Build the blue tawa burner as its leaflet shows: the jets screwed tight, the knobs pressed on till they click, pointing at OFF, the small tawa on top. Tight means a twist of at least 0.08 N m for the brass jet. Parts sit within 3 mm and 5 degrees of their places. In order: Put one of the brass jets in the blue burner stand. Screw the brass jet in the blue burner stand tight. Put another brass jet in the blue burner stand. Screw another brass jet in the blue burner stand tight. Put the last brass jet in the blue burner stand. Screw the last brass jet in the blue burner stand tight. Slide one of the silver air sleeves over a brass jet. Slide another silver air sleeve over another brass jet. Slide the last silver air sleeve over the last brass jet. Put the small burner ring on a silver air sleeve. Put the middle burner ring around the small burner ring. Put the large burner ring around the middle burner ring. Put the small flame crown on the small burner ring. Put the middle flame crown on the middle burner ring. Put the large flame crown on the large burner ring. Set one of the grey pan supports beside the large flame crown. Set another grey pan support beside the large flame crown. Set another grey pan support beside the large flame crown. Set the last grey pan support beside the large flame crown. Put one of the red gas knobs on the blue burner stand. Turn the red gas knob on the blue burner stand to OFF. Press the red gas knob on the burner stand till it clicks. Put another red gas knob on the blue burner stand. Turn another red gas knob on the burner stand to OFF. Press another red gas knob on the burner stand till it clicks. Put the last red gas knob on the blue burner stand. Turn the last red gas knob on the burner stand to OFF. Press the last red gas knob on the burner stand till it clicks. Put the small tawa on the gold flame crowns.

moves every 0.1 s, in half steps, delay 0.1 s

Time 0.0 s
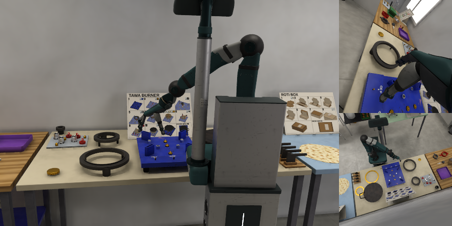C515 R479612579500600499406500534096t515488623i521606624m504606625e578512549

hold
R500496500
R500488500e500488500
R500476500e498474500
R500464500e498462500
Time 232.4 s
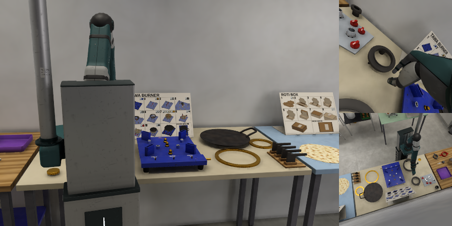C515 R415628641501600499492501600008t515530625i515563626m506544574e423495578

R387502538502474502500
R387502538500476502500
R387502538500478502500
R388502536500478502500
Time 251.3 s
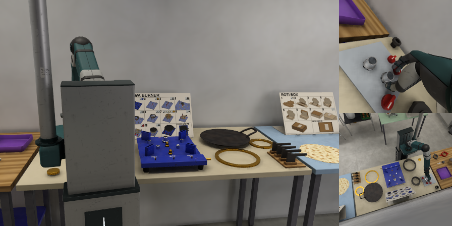C515 R360649663500600500456501590044t515517624i524577626m507576626e397519598

R498520500
hold
hold
hold
Rt500505501i500494500m500495500
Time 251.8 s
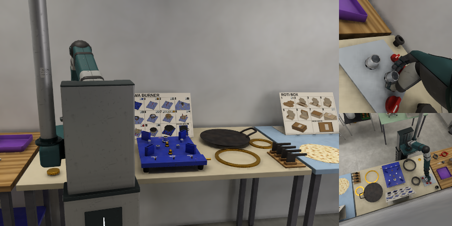C515 R359653663500600500455500589044t515517624i524577626m507576626e395524600

hold
Rt500505500i500493499m500494499
Rt500505500i500493500m500494500
Rt500505500i500494500m500495500
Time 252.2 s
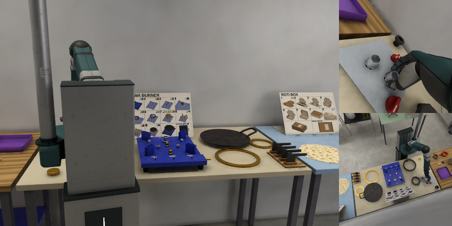C515 R359653663500600500455500589031t515523625i524568625m507569625e395523600

Rt500504500i500495500m500495500
Rt500505500i500494500m500495500
Rt500501500i500494500m500499500
Rt500502500i500499500m500499500
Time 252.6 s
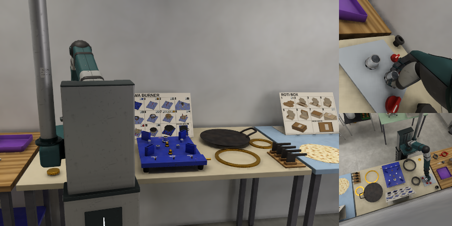C515 R359653663500600500455500589023t516526625i524563626m507566626e395523600

Rt500507498i499498499m500497499
Rt501512497i499497498m499495498
Ri499496498
Ri499495499m500494498
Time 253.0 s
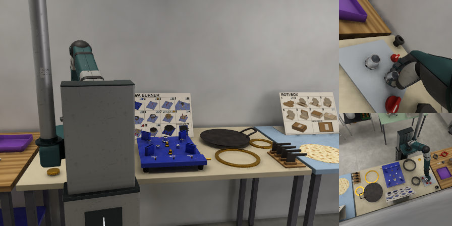C515 R359653663500600500455500589022t516527625i524563625m506566626e395523600

R500496500t500510498m500494498
R500460500
R502416500
R514394498500502500500
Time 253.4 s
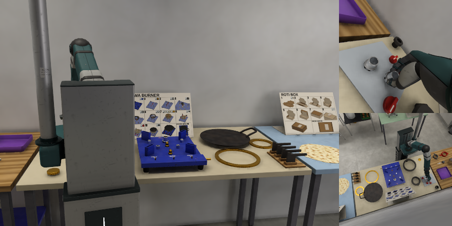C515 R359644663500600500455500589021t515527625i524562626m506565625e397517596

R529402493500506500500
R558430488500510500500t501512497i499494498m500493498
R586460485500514500500t501514496m500492497
R602482483498518500500
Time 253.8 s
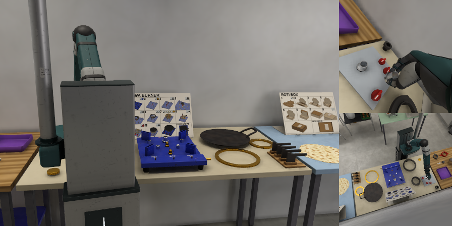C515 R371628661500600501462499592021t515528625i523561625m506565626e406505587

R607494481498520500500
R609500479498520500500
R611500480500522498500
R611500482500522498500
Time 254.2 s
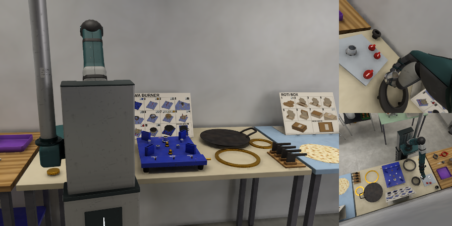C515 R393628656500600500477500597020t515528624i523561625m506565625e415500584

R613502480500524498500
R613502480500524500500
R613500480498526500500
R613500482498526498500
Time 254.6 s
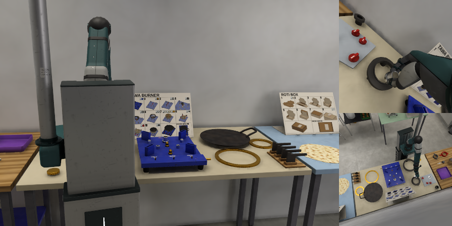C515 R413628652500600500492500600020t515528624i523561625m506565625e422498582

R613500480500526498500
R615500480500528498500
R615500480500528498500
R615500480500528498500
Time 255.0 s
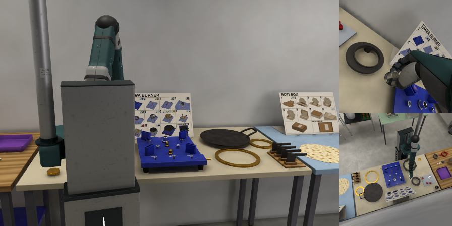C515 R439628647500600500515500599020t515528624i523561625m506565625e433496579

R615500478498528498500
R615500478498528500500
R615500478500528498500
R615500478500528498500
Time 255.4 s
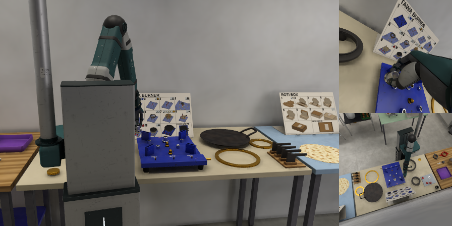C515 R459628643499600500532501595020t515528624i523561625m506565625e439496577

R615500478500526498500
R615500478500526498500
R613502476500526500500
R609512477500524500500
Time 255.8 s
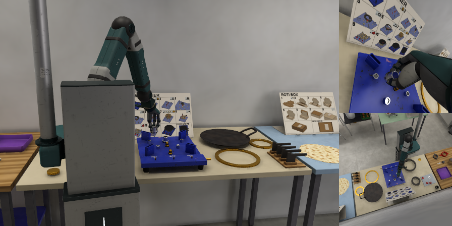C515 R481628639500600500550500586020t515528624i523561625m506565625e448497576

R599524480500520498500
R568536487500512498500
R531544493
R511532495t501512497m500493497
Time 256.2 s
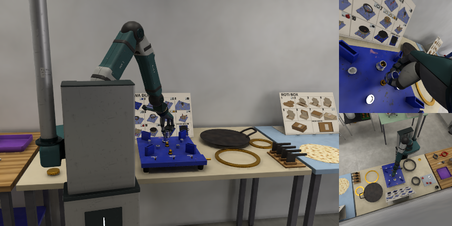C515 R498635636500600500560500580020t515528624i523561625m506565625e459503579

R504512498500500500500t500510498i500496499m500494498
hold
R500500498500500500500
hold
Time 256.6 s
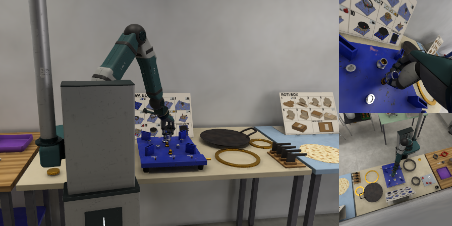C515 R498636635500600500561500580021t515527625i524561625m507565626e460504580

R500506498
R498514498
R498518498
R500520500
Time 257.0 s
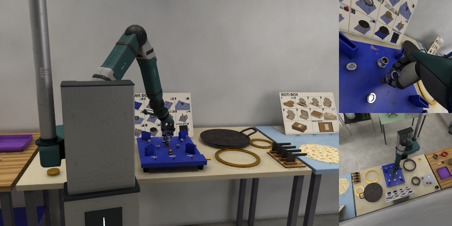C515 R498638635500600500561500580021t515527625i524561625m507565626e461505580

R500520500
R500518500
R500512500
Rt502510498
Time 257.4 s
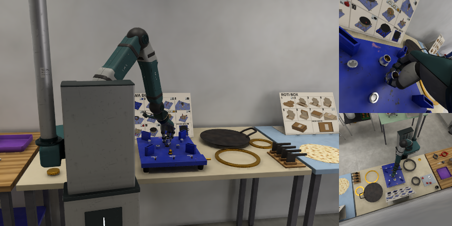C515 R498643635500600500561500580021t515527625i524561625m507565626e463508583

hold
hold
R500500500
R500504500
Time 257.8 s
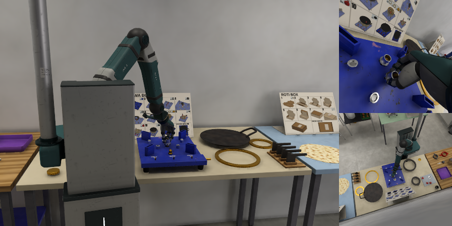C515 R498643635500600500561500580021t516527625i524561626m507565626e463509583

R498508498
R498508498
R500508500
R500508500
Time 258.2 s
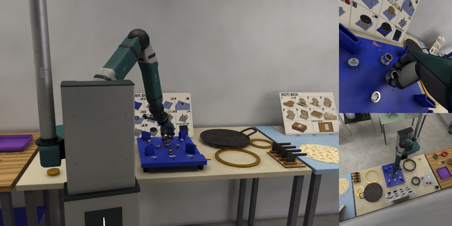C515 R498644635500600500561500580021t516527625i524561626m507565626e463509584

R500510500
R500508500
R500506500
R500500500t500512497m499494498
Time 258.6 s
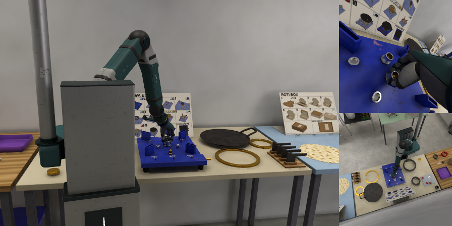C515 R498646635500600500561500580021t516527625i524561625m507565625e464511585

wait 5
Rt500506499i499498499m500497499
Rt500499500i500499500m500499500
Rt500498500i500502500m500502500
Rt500496500i500504500m500504500
Rt500491500i501514500m500511500
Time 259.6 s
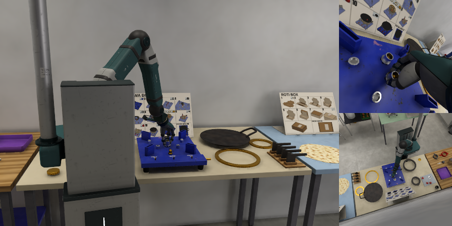C515 R498645635500600500561500580023t516526625i524562626m506566626e464510585

Rt500490500i500514500m500511500
Rt500494500i500510500m500506500
Ri499503500
Rt499501500
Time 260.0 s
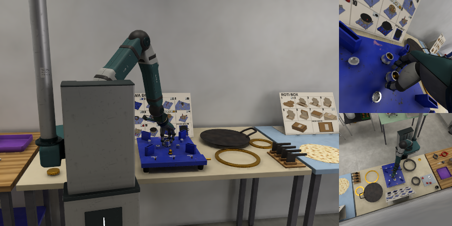C515 R498646635500600500561500580045t516517625i524576626m506577626e464511585

hold
R498476500
R496434500
R474420503500494500500
R437438507500486500500
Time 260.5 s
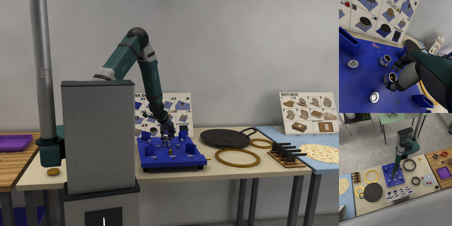C515 R498639635500600500561500580044t515517625i524576626m506576626e461506581

R412464513500480500500
R400486515500478500500
R394498515500476502500
R392500515500476502500
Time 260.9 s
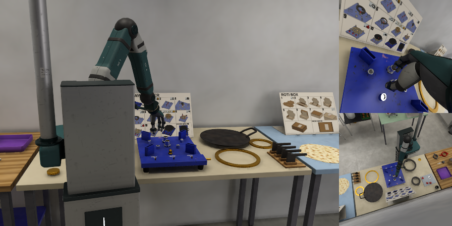C515 R481630637501600500550500587044t515518625i524576626m506576626e450498576

R392500517500474502500
R390502516500472502500
R390502516500472500500
R388502516500472502500
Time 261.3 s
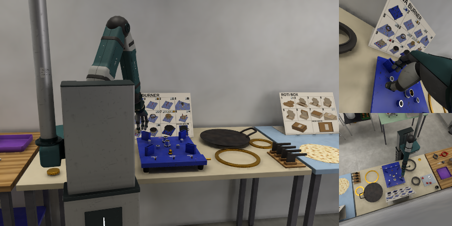C515 R459630640501600500532500595044t515518625i524576626m506576626e442497578

R388500516500472502500
R388500516500472502500
R388500516500472502500
R388502516500472502500
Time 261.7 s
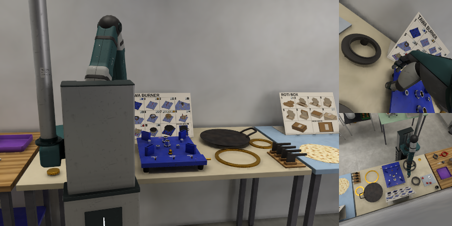C515 R437630643501600499512501599044t515518625i524576626m506576626e433496579

R388502514502472502500
R388502514502472502500
R388500514500474502500
R388500514500474502500
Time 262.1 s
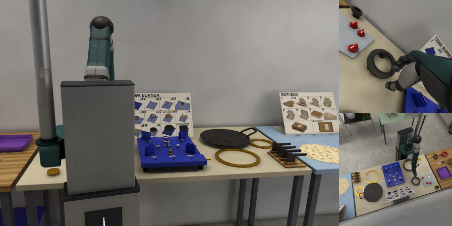C515 R415630646501600500492500600044t515518625i524576626m506576626e423497581

R386500514500474502500
R386502512500476502500
R388502512500476502500
R388502512500478500500
